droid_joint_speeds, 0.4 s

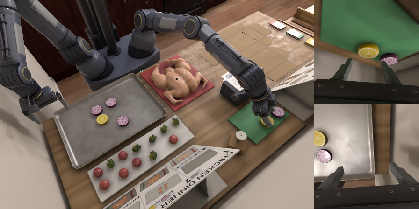R joints 21 -2 -12 113 -20 60 -23, 296 -420 119, 0 0 -100, 0 -100 0, 110. L joints 5 73 12 24 -55 54 -139, 810 314 58, 52 30 -80, -50 87 0, 67. Torso joints 491. Base. Camera 905 -255 742, -51 28 -82, 56 83 -7

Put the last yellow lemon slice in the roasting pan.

[0.00, 0.00, 0.00, 0.00, 0.00, 0.00, 0.00, 0.00, 0.03, 0.03, -0.03, 0.06, -0.01, -0.09, 0.05, 0.39, 0.000, 0.000, 0.000, 0.000]
